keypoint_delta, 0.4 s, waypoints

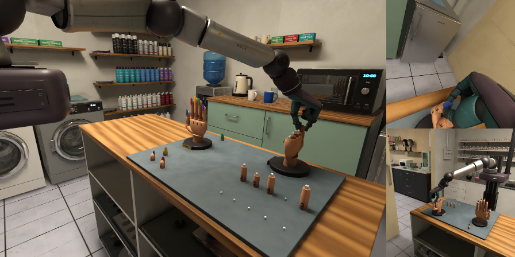R 365 191 652, 2 100 3, 100 -1 -7, 1, tips 15 37 124, 16 60 125, 7 45 63, -10 43 56, -22 41 51. Base. Camera 333, 0 29 96, 100 0 0

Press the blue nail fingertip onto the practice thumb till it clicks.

R499496499494499500503499499t500497500i500504500m500499501r500500500l501499501 B500500500
